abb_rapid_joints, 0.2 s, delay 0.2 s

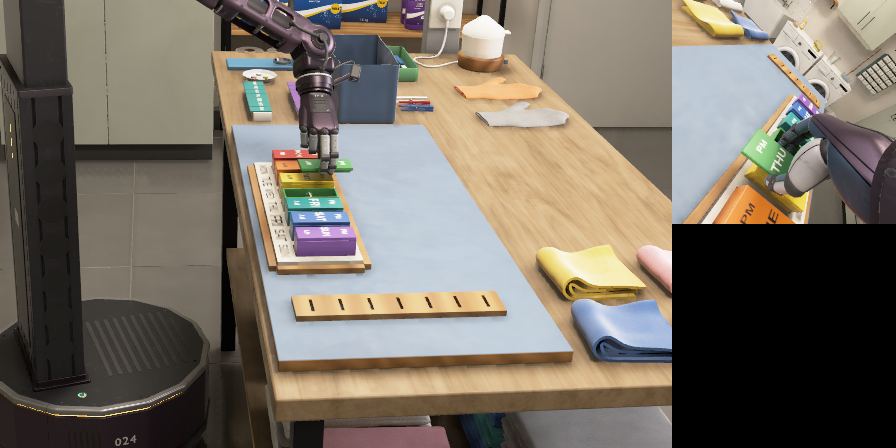R joints 91 97 -121 81 53 -64 106, 260 -663 92, 0 1 -100, -22 -98 -1, 35, tips 12 15 104, 19 63 106, 5 63 105, -9 35 47, -18 35 43. Torso joints 743. Base. Camera -461 -2286 773, 38 83 -41, 92 -40 5
MoveAbsJ [91.1,96.6,-121.1,81.4,53.3,-64.4,106.0], vmax, fine, tool0;
g_MoveTo 35.1;
Set_thumb [12.2,15.5,104.4];
Set_index [19.4,63.1,105.6];
Set_middle [4.7,63.3,105.0];
Set_ring [-8.7,35.3,47.0];
Set_little [-18.3,35.1,42.6];
Set_torso [743.2];
Set_base [0.0,0.0,0.0];

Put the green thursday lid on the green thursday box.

MoveAbsJ [88.8,98.9,-122.6,71.8,57.2,-55.3,98.9], vmax, fine, tool0;
g_MoveTo 20.5;
Set_thumb [11.2,30.5,101.4];
Set_index [18.7,54.9,104.3];
Set_middle [5.0,55.7,103.0];
Set_ring [-8.7,36.3,47.0];
Set_little [-18.0,35.2,42.5];
Set_base [0.0,0.1,0.0];
